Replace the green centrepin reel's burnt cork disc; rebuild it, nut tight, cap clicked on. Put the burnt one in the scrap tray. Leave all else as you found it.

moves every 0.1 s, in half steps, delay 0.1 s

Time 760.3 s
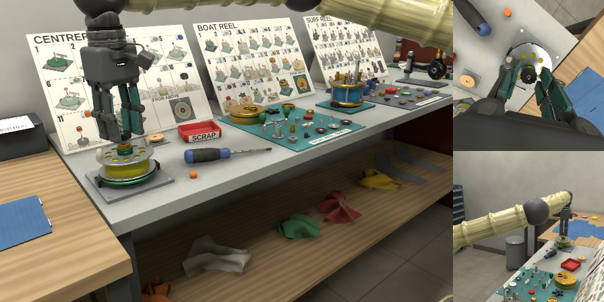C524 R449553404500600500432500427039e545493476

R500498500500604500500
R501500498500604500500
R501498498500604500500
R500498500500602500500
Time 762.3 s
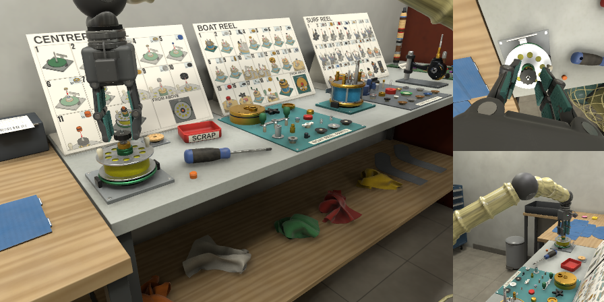C524 R449553404500600500600500505039e550468462

R500498500502518501500
R500498500500502500500
hold
R500500500500500500461
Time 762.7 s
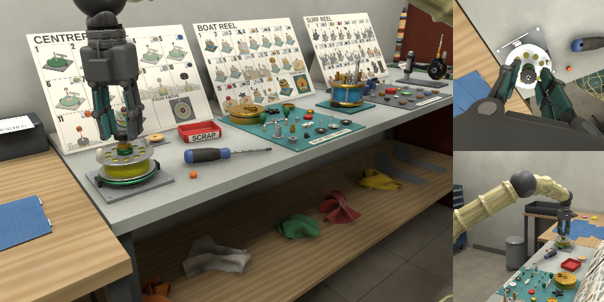C524 R449553404500600500599500489039e551466460

hold
hold
hold
R500500500500488500500
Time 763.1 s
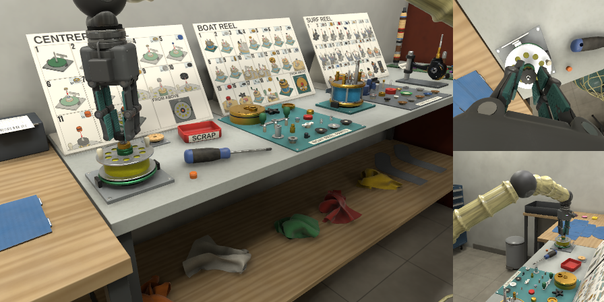C524 R449553404500600500599500489027e551466460

R500500500500450500500
R500500500500414500500
R500500500500400500500
R501500498500396500500
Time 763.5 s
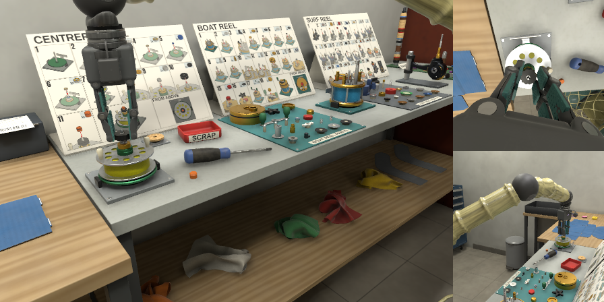C524 R449553404500600500594500534027e550469463

R501500498500396500500
R501500498498396499500
R503500500498396499500
R503500500498396499500
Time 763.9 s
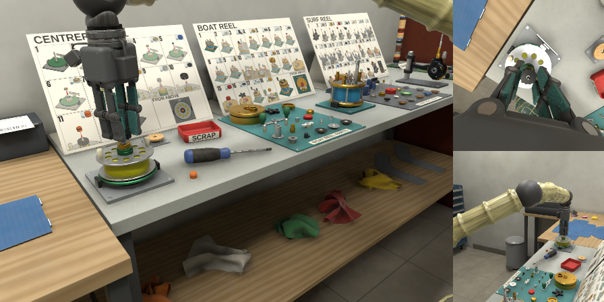C524 R448553404500600500542500591027e548475468

R503500500500396500500
R503500500500396500500
R503500500500396497500
R503500500500396497500
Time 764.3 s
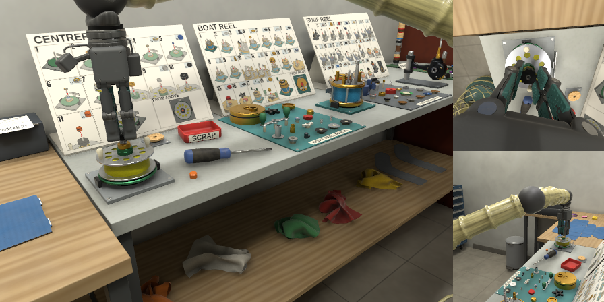C524 R448553404499600500464500593027e547481472

R503500500500396500500
R503500500500396500500
R503500500500396500500
R504500501500396500500
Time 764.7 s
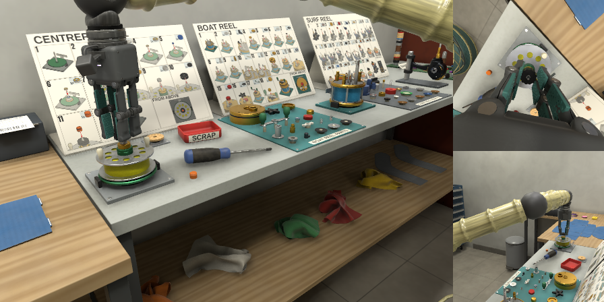C524 R449553404499600500408499539027e546486474

R503500502501396498500
R502500501501396498500
R503500500500398500500
R503500500500396500500
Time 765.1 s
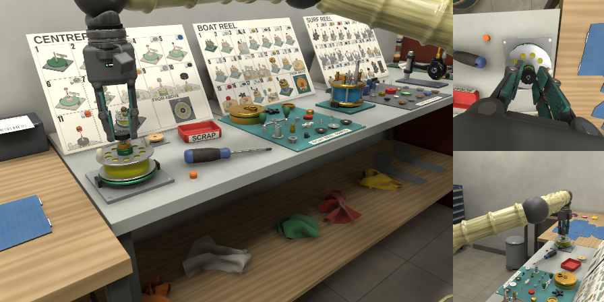C524 R449553404499600500408499462027e545491476

R502500501501396498500
R502500501501396498500
R502500501500398500500
R503500500500400500500
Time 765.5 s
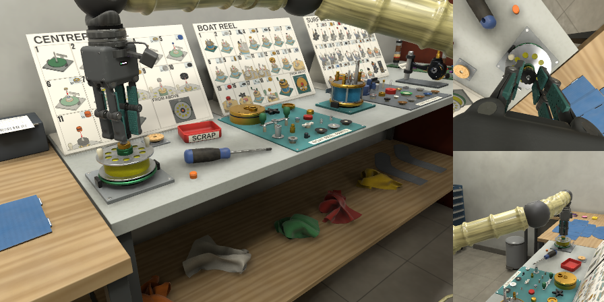C524 R449553404500600500462499407027e544495477

R503500500500402500500
R503500500500406500500
R503500500500438500500
hold
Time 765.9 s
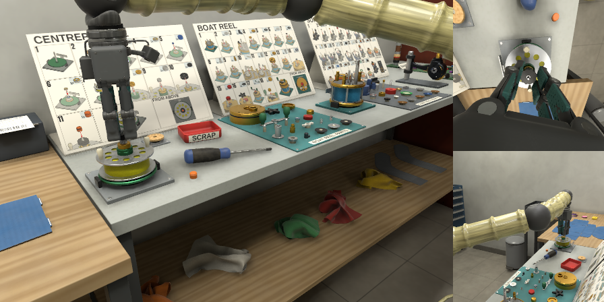C524 R449553404500600499531500405027e544498478

hold
hold
R500498500500500500500
hold
hold
hold
R500500500500500500500
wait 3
R500500500500500500512
hold
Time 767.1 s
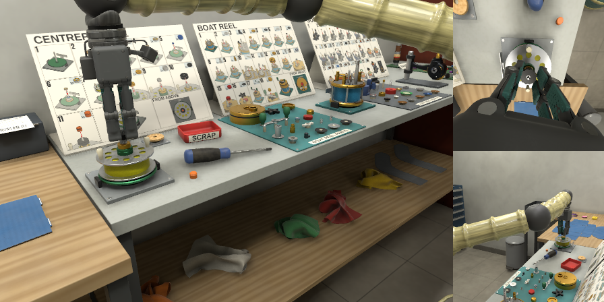C524 R449553404500600500536500407027e544499478

hold
hold
R501498498500508500500
R501500498500544500500e505472493
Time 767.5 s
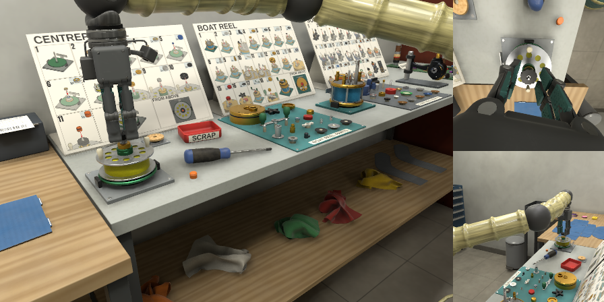C524 R449553404500600500536500407039e544499478

R503500500500580500500e506454487
R503498500500598500500
R502498501500602500500
R500500500500602500500
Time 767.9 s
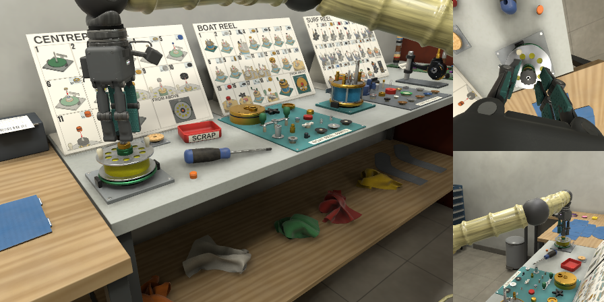C524 R449553404500600500485500401039e545492477

R501500498500604500500
R500498497500604500500
R498498499500604500500
R500500500500604500500
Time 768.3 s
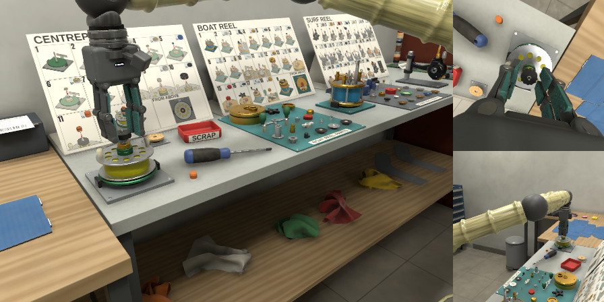C524 R449553404500600500419500442039e546488475

R500500500500604500500
R500498500500604500500
R500498500500602500500
R500498500500602500500
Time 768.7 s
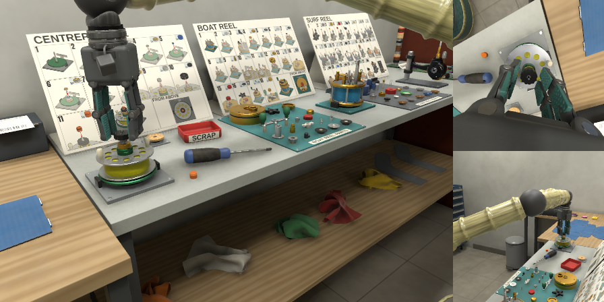C524 R449553404500600500402500518039e547483473

R501498498500604500500
R501500498500604500500
R500500500500604500500
R499498502500598500500
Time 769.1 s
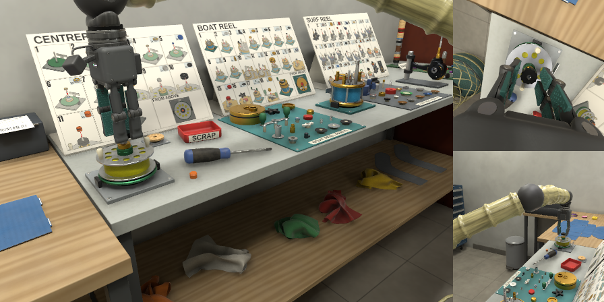C524 R449553404500600500443500582039e548478470

R500498500500592500500
R501498498500594500500
R501500498502600501500
R500500500502602501500
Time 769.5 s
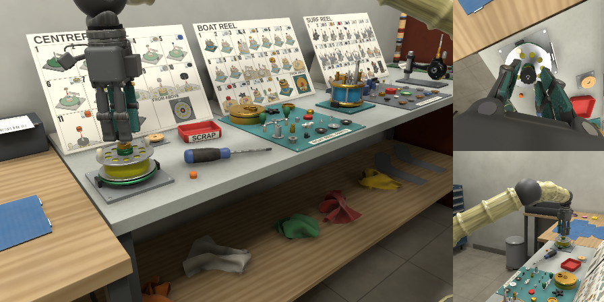C524 R449553404500600500514500599039e549473466

R500498500500604500500
R500498500500604500500
R500498500500604500500
R501500498500602500500
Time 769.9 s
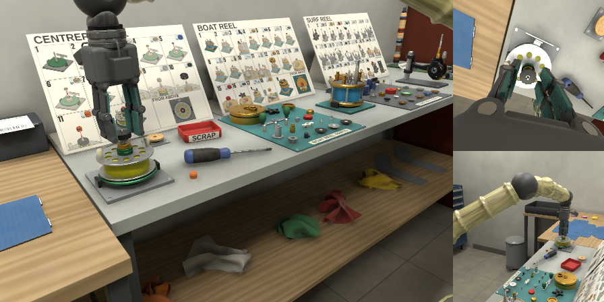C524 R449553404500600500581500559039e551467461

R500498500500604500500
R500500500500576500500
R498498499500532500500
hold
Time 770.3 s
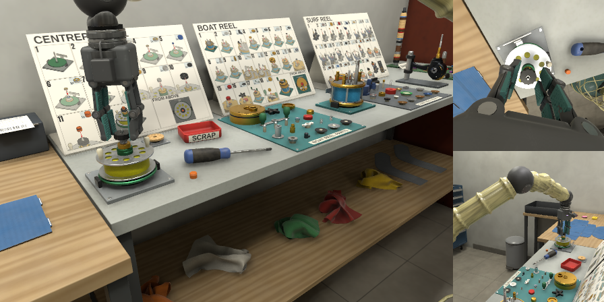C524 R449553404500600500600500492039e552461455

R502500501500500500500
hold
R500500500500500500461
hold
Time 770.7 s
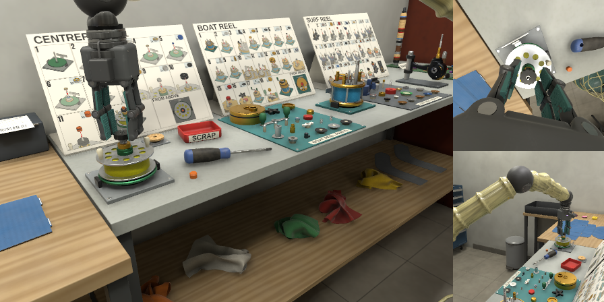C524 R449553404500600500599500489039e552461455

hold
hold
hold
R500500500502472501500
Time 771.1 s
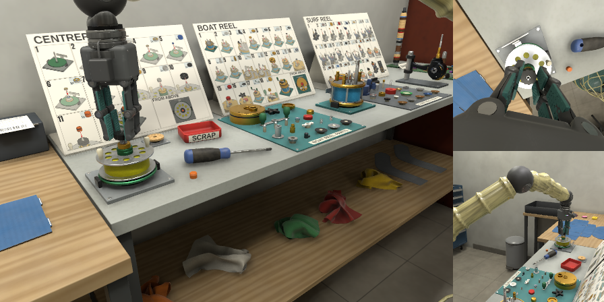C524 R449553404500600499599500489027e552461455

R500500500502430501500
R500500500500404500500
R501500498500396500500
R501500498500394500500
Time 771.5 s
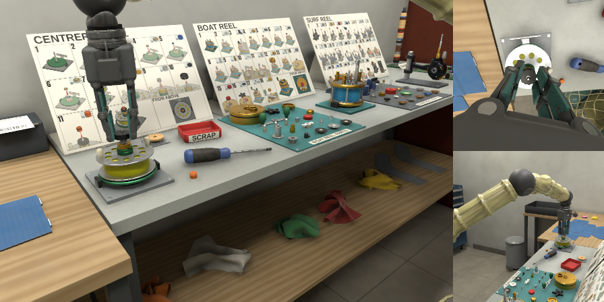C524 R449553404500600500594500533027e551465459

R501500498498396499500
R503500500498396499500
R503500500498396499500
R503500500498396499500
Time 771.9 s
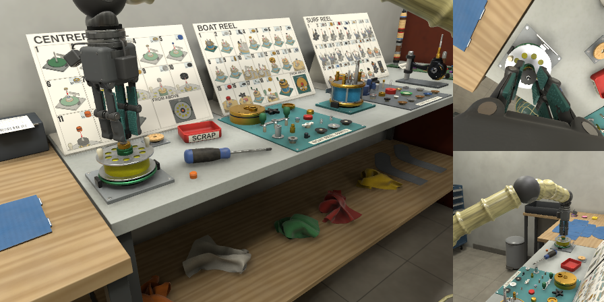C524 R448553404500600500542500591027e549472465

R503500500500396500500
R503500500500394500500
R502500501500396497500
R502500501501396498500e493522510
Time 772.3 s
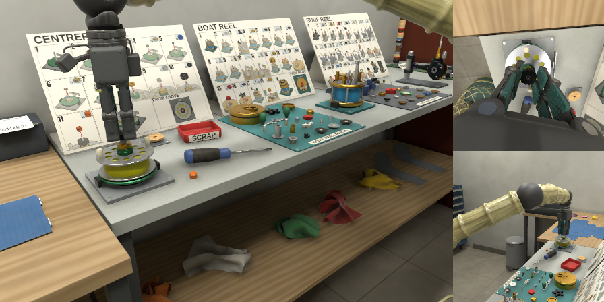C524 R448553404499600500465500593027e548478470

R503500502500394500500
R503500502500394500500
R503500502501396498500
R502500501501396498500
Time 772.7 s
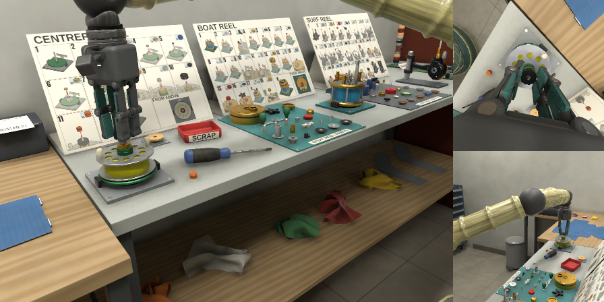C524 R449553404499600500408499539027e547483473

R500500503500396500500
R500500503500396500500
R500500503501396498500
R500500503500396500500
